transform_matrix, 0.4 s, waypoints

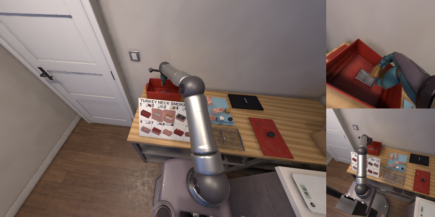R 770 262 172, -1 0 -100, 100 8 -1, 33, tips 15 22 124, 24 70 126, 6 70 125, -11 43 56, -22 42 51. Base. Camera 18 166 791, 60 8 -80, 13 -99 0
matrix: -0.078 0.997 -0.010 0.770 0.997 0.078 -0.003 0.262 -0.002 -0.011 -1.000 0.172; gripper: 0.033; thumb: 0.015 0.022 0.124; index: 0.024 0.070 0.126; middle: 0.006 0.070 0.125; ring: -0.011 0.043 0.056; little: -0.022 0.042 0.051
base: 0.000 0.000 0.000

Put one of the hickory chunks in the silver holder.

matrix: -0.012 1.000 -0.004 0.775 1.000 0.012 -0.001 0.277 -0.001 -0.004 -1.000 0.100; gripper: 0.018; thumb: 0.015 0.039 0.120; index: 0.023 0.060 0.124; middle: 0.005 0.061 0.122
